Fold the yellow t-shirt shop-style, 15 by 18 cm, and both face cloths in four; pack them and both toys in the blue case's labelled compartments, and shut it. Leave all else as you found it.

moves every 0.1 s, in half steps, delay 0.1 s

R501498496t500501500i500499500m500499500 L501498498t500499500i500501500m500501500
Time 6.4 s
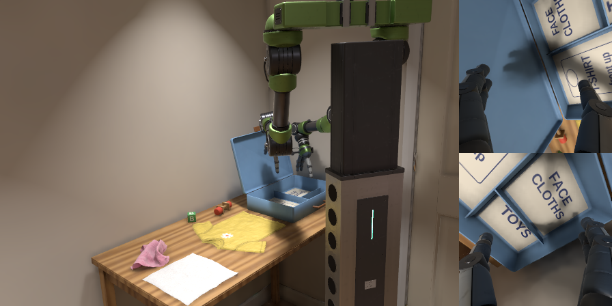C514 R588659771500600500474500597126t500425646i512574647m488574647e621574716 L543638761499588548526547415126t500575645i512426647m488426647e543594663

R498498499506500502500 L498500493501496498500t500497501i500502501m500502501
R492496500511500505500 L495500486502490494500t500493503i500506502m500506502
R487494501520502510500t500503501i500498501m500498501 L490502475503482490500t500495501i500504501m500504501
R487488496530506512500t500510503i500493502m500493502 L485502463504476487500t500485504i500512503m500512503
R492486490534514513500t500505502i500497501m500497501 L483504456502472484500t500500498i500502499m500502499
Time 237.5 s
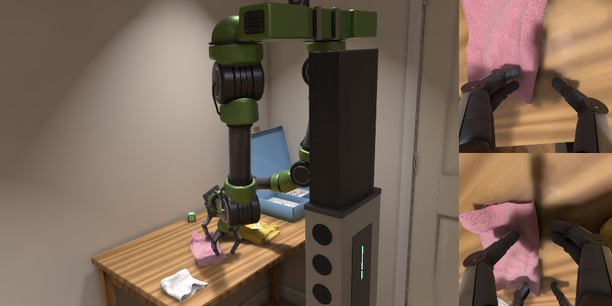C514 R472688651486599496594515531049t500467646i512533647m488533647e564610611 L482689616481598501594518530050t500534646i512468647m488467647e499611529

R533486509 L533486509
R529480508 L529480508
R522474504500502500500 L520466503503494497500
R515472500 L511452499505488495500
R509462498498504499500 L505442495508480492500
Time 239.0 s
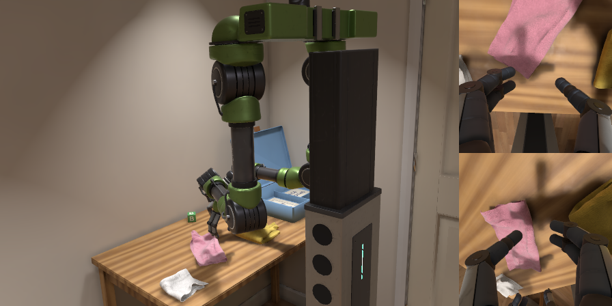C514 R475670654484599495597517518037t500473645i512527646m488527646e569611608 L477665613492600505569501572061t500539646i512462647m488462647e503611518

R457476513498512501500t500508499i500494499m500493499 L410480465504466493500t500503500i500497500m500497500
R453480514498512501500t500501500i500499500m500498500 L399482462504464493500
R448482517499510504500t500507498i500494499m500494499 L391484460504464493500t500502500i500497500m500498500
R443486518499510504500t500499501i500500501m500500501 L381488459506464493500i500498500
R441488517499510504500t500498502 L377490458506466493500t500502500i500498500m500498500
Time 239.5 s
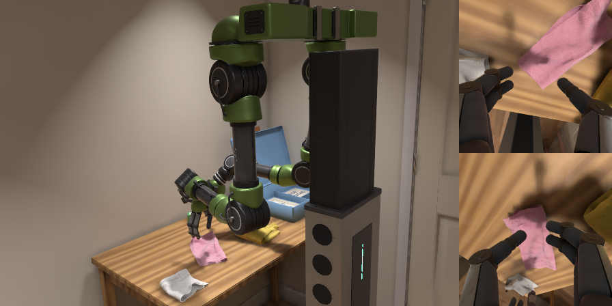C514 R465665657482598494598519509026t500479644i512522645m488522646e562610613 L456661606497600507548495588067t500542646i512459647m488459647e503611519

R446492514498510501500t500499501i500500501m500500501 L392494462504472495500
R459494512498508501500t500498501i500500501m500501501 L417496471501480496500
R476496506m500501500 L453498483501488498500
Rm500501500 L479498492
hold
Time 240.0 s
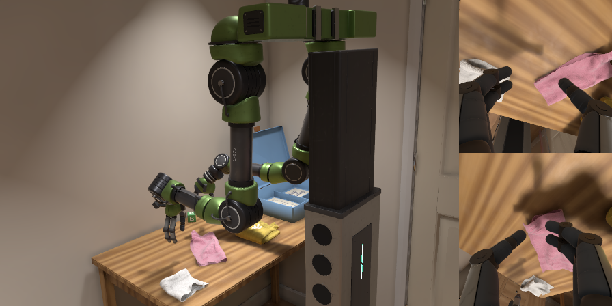C514 R455664660481598494598520503029t500477645i512523647m488523647e556608616 L436661599500600510532491594070t500544646i512457647m488457647e499611523

hold
hold
R502500501
hold
R501500498500502500500t500496500i500503500m500503500
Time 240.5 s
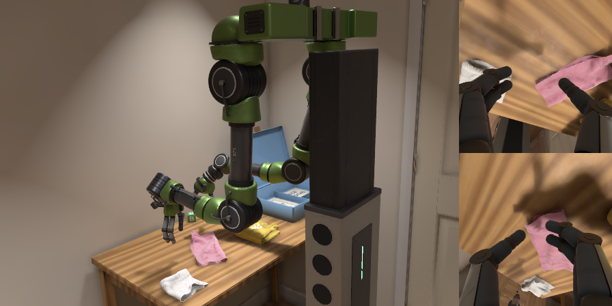C514 R455664660480598494598520503030t500476646i512523647m488523647e556608616 L436661599500600510532491594070t500544646i512457647m488457647e499611523

R498498491496506499500
R494500484492510500500t500492500i500507500m500507500
R491504479488516499500t500492500i500508500m500508500
R490510476486520498500
R490514476486520498500t500491500i500510500m500510500
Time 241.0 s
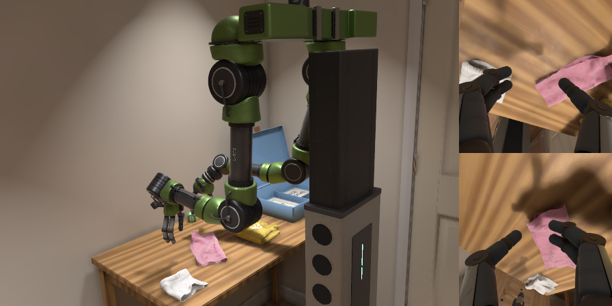C514 R454665658481598490598519496045t500468646i512530647m488530647e555608616 L436661599500600510532491594070t500544646i512457647m488457647e499611523

R492518477485520500500t500494500i500506500m500506500
R494522478484520500500t500488500i500512500m500512500
R495526480484522500500t500495500i500506500m500506500
R497528482484522500500t500489500i500512500m500512500
R498532483485520500500t500495500i500506500m500506500
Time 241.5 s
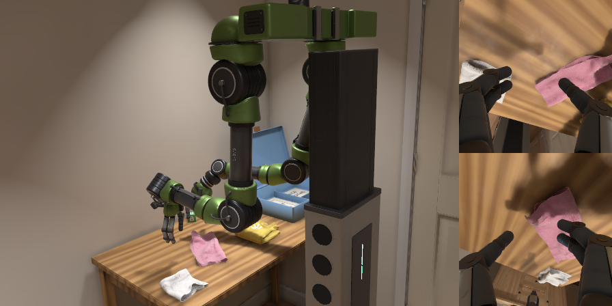C514 R452670653479596482596517478068t500457646i512542647m488542647e554608615 L436661599500600510532491594070t500544646i512457647m488457647e499611523

R500532485486520498500t500488500i500512500m500512500
R501536488486520498500t500494500i500506500m500506500
R503536490484520498500t500487499i500512499m500512499
R507544491487516501500t500488499i500512499m500512499
R508550494492510500500t500490500
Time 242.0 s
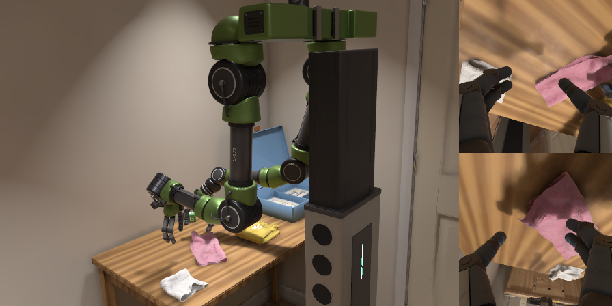C514 R452677650477594474592512462097t500442646i512556647m488556647e554608615 L436661599500600510532491594070t500544646i512457647m488457647e499611523

R508554494
R505546495500502500500m500502500
R505534495
hold
R502506499
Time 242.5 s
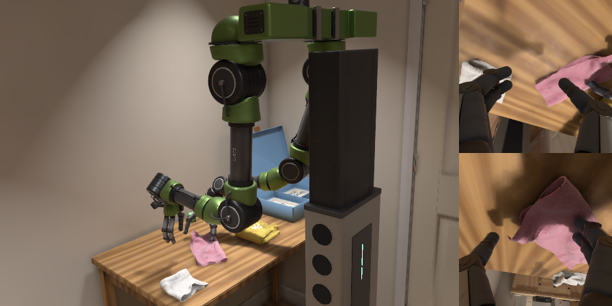C514 R453687649476593473590511459112t500435646i512564647m488564646e552607616 L436661599500600510532491594070t500544646i512457647m488457647e499611523

hold
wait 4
R500498500
R498498499
hold
R501498498
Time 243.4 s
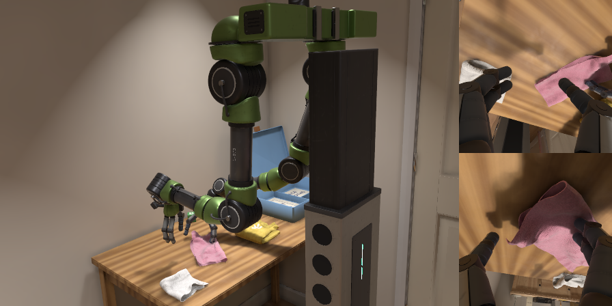C514 R453688649476593473590511459112t500435646i512564647m488564646e552607616 L436661599500600510532491594070t500544646i512457647m488457647e499611523

hold
hold
R509500498499506502500t500504500i500496500m500495500
R517500498501510502500t500509500i500491500m500490500
R526500495502514507500t500511500i500488500m500487500
R529498493506514510500t500511500i500488500m500487500
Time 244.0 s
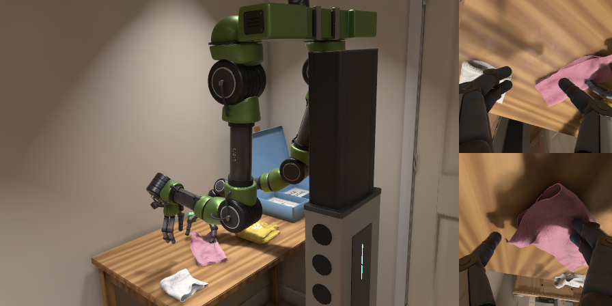C514 R454688649474593475588513455096t500442646i512556646m488555646e555608614 L436661599500600510532491594070t500544646i512457647m488457647e499611523

R528498489507512512500t500511500i500488500m500487500
R524498488507506512500t500511500i500488500m500487500
R522500487507502512500t500511499i500488500m500487500
R522500487505500512500t500511499i500488500m500488500
R522502489504498509500t500512500i500488500m500488500
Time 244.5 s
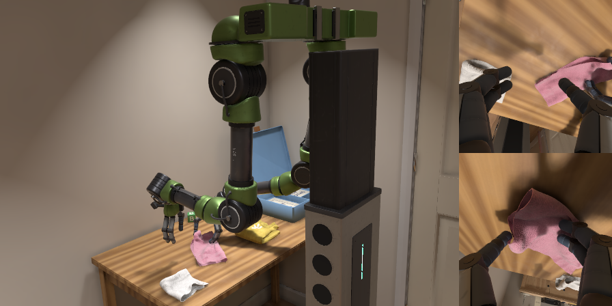C514 R459688647464591481584523451062t500459645i512539646m488537646e564610609 L436661599500600510532491594070t500544646i512457647m488457647e499611523

R520502489501496504500t500512500i500488500m500488500
R515504490500494500500t500512500i500488500m500489500
R511504491499492498500t500511500i500496500m500495500
Rt500505500i500496500m500496500
Ri500500501m500500501
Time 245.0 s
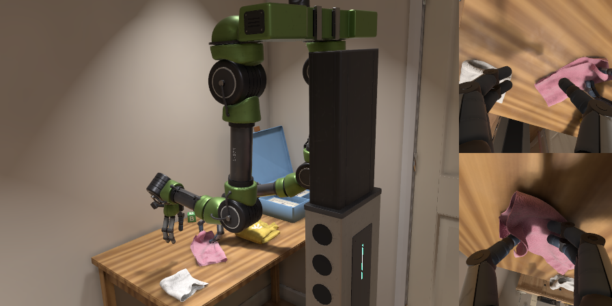C514 R462688645464591479586523455033t500475645i512525646m488524646e567611608 L436661599500600510532491594070t500544646i512457647m488457647e498611523

Rt500511496i500490498m500489497
Rt500524490i500481494m500480493
Rt500527488i500478492m500478491
R502498501500500500500t500515494i500487496m500487496
Rt500501502i500497501m500497501
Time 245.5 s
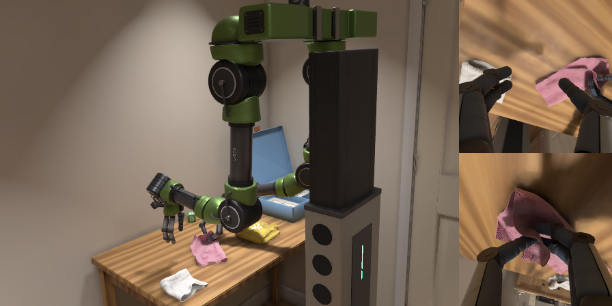C514 R462689645465591479586523455000t500496637i512508641m488507641e567611608 L436661599500600510532491594070t500544646i512457647m488457647e499611523

Rt500496505i500501503m500501503
R501498498t500494504i500502502m500502502
Rt500495504i500502502m500502502
Rt500496503i500502502m500502502
Rt500497502i500503502m500502502
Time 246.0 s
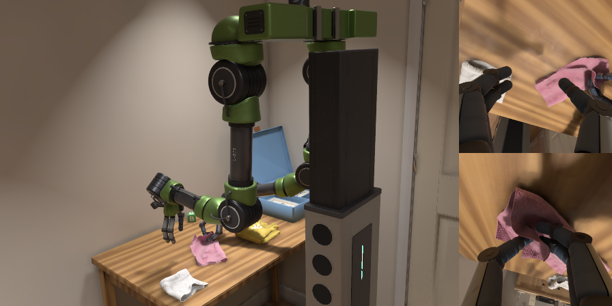C514 R462689645465591479586523455004t500489644i512510645m488509645e567611608 L436661599500600510532491594070t500544646i512457647m488457647e499611523

Rt500487502i500512502m500513502
hold
hold
Ri500504500
hold
Ri500502500
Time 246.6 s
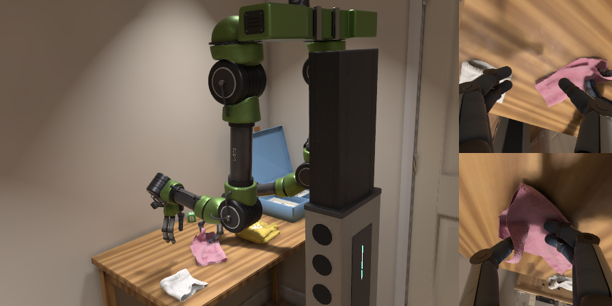C514 R462688645465591479586523455028t500477645i512521647m488522647e567611608 L436661599500600510532491594070t500544646i512457647m488457647e499611523

R500500500498500493500
R498502501491502481500i500502500
R495504503487502472500t500498500i500504500m500502500
R493506504484502467500i500504500
R492506506486502469500t500495500i500508500m500505500
R490504506487500473500i500508500
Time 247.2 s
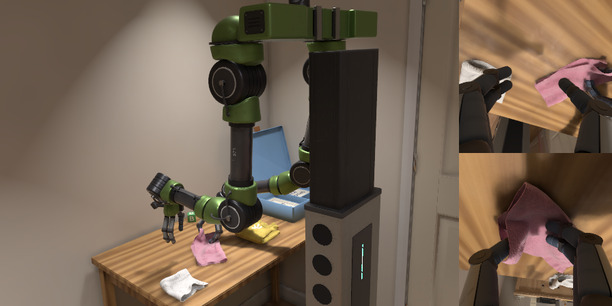C514 R461689645479594472588506453032t500475645i512524646m488524647e558609613 L436661599500600510532491594070t500544646i512457647m488457647e498611523

R490502506491500481500t500492500i500512500m500508500
R490502506493498488500i500511500
R490500506t500493500i500509500m500508500
R490500506499498498500t500493500m500507500
R488500505500498500500t500490501i500504501m500508500
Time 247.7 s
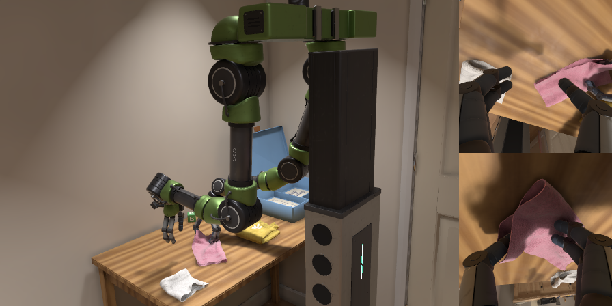C514 R459690647490594466588492454051t500467645i512537646m488533647e550606617 L436661599500600510532491594070t500544646i512457647m488457647e499611523

R488500505t500487501i500504501m500508500
R489502503501498502500t500487500i500505500m500507500
R489502503501498502500t500484499i500507500m500508500
R489502503501498502500t500487499
R490502506t500485499i500508500m500508500
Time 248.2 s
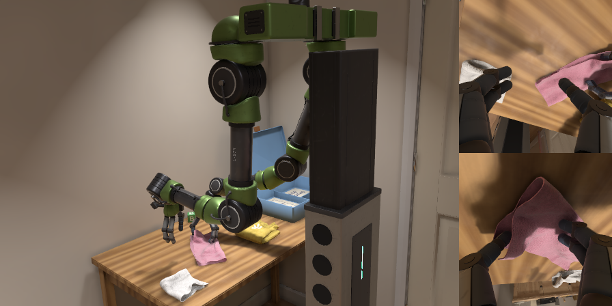C514 R457690648490594467589494455075t500452645i512544647m488544647e548605618 L436661599500600510532491594070t500544646i512457647m488457647e499611523

R491500504499498502500t500488499i500507500m500507500
R493500504t500488499i500508500m500507500
R493500502
R497498503502500501500t500496500
R500498500t500501501i500500499m500499500
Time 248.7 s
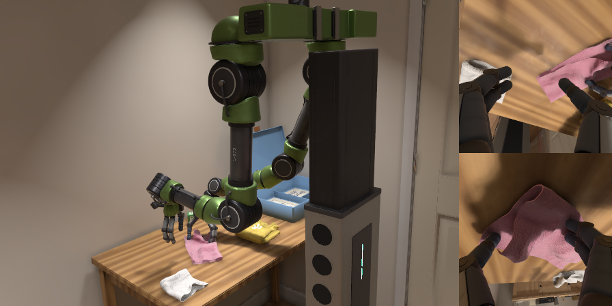C514 R454690649489594466590494456099t500437644i512553647m488553647e546605620 L436661599500600510532491594070t500544646i512457647m488457647e499611523

Rt500513502i500493500m500493500
R502498499500500500500t500523502i500486500m500486500
Rt500529500i500481500m500481499
R502500499t500520499i500486499m500486499
Rt500513498i500488499m500489499
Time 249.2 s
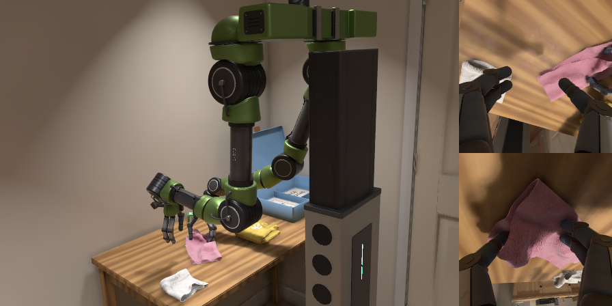C514 R454690649489594467590495456061t500460646i512538647m488538647e546605620 L436661599500600510532491594070t500544646i512457647m488457647e499611523

Rt500508498i500489499m500490499
Rt500505499
Rm500495500
Rm500497500
Rt500500501
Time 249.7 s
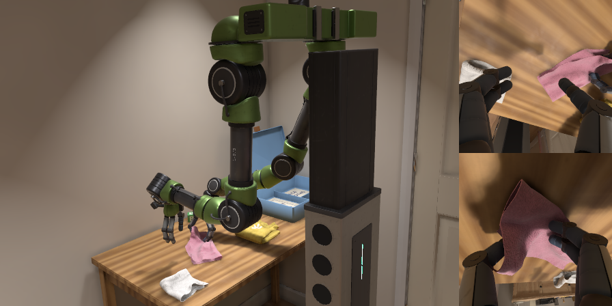C514 R454690649489594467590494456038t500470644i512526646m488525646e546605620 L436661599500600510532491594070t500544646i512457647m488457647e499611523

Ri500498501
hold
R501496498503496503500t500498501i500500501m500502501
R499490498507492506500i500501500
R493486496511490513500t500493500i500510500m500511501
R484482500513494522500t500494500i500509500m500508500
R477484502512500526500i500508500m500507500
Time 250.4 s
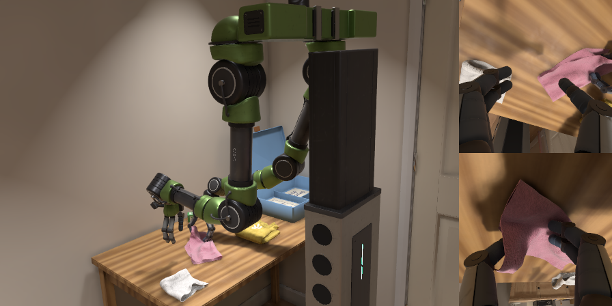C514 R453689649486595471591500459047t500466646i512530647m488531647e548606618 L436661599500600510532491594070t500544646i512457647m488457647e499611523

R472488505510504524500t500501500i500499500m500499500
R465492507509504521500t500505499i500496499m500496499
R462496508507504519500t500514497i500489498m500489498
R459498512506506516500t500505500i500496500m500496500
R459498514505508512500t500506499i500495500m500495500
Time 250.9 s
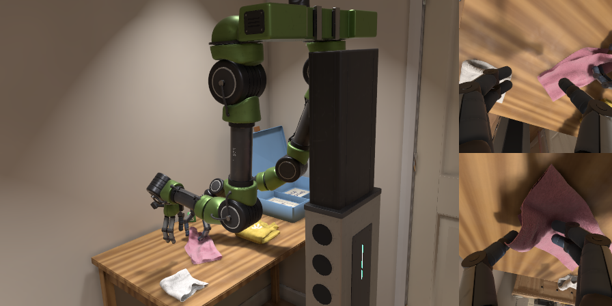C514 R446687650471593477589518458039t500472644i512528645m488528645e548606617 L436661599500600510532491594070t500544646i512457647m488457647e499611523

R461500514504508509500t500518495i500485497m500485497
R460500516504506507500t500530487i500475492m500475492
R460500516503504505500t500525490i500479493m500479493
R460498518t500510497i500489497m500489497
R462496517t500497505i500499502m500499502
